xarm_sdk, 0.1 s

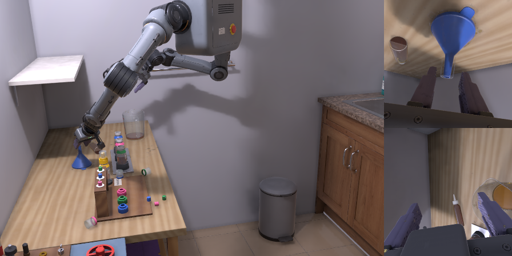R 525 -42 293, 66 33 -68, -38 -63 -68, 94. L 446 389 111, 71 -17 -69, 23 97 1, 38. Base. Camera -899 1491 717, 53 -79 -31, -84 -55 -3
right.set_servo_cartesian([525.3, -41.6, 293.4, -135.1, -16.8, -46.9])
right.set_gripper_position(850)
left.set_servo_cartesian([445.9, 389.0, 110.7, 179.5, 46.7, 166.1])
left.set_gripper_position(343)
base.move(0.0, 0.0, 0.0)

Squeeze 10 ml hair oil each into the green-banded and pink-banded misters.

right.set_servo_cartesian([525.6, -42.0, 293.6, -135.1, -16.9, -46.9])
left.set_servo_cartesian([439.6, 389.3, 116.1, 179.6, 46.8, 166.2])
base.move(0.1, 0.0, 0.0)
